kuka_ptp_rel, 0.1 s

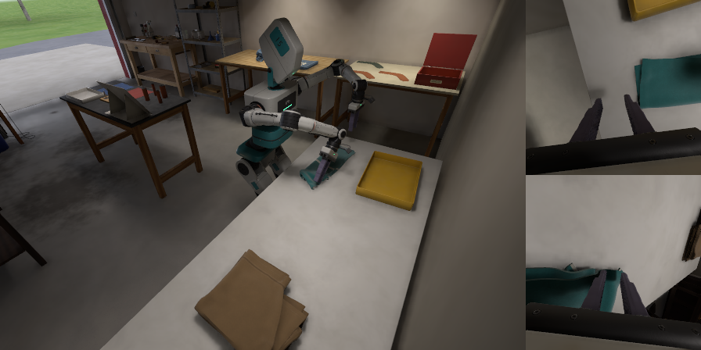R joints 106 15 -124 85 -85 101 -111, 479 -245 32, -7 -64 -76, -8 -76 65, 30. L joints 119 44 -114 98 -70 85 45, 472 237 116, 0 0 -100, -5 -100 0, 46. Torso joints 263. Base. Camera 883 -1229 872, -49 63 -61, 81 58 -5

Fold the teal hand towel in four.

R: PTP_REL {A1 0.69, A2 1.10, A3 0.72, A4 0.75, A5 0.20, A6 -0.50, A7 -0.87}
